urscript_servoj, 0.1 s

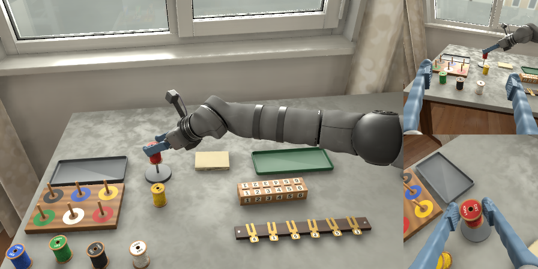R joints 71 5 -72 40 -140 41 8, 865 -12 116, 73 30 -62, 38 -93 0, 38. L joints -44 54 32 133 114 -15 130, 459 346 242, 88 -48 -7, -48 -88 -4, 124. Camera 178 302 692, 66 -46 -59, -59 -80 -4
servoj([1.2437, 0.0863, -1.2557, 0.7040, -2.4455, 0.7206, 0.1479]) # right
rq_move(176) # right
servoj([-0.7763, 0.9385, 0.5518, 2.3161, 1.9918, -0.2565, 2.2703]) # left
rq_move(0) # left

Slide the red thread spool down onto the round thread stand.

servoj([1.2365, 0.0800, -1.2538, 0.6894, -2.4414, 0.7074, 0.1436]) # right
rq_move(188) # right
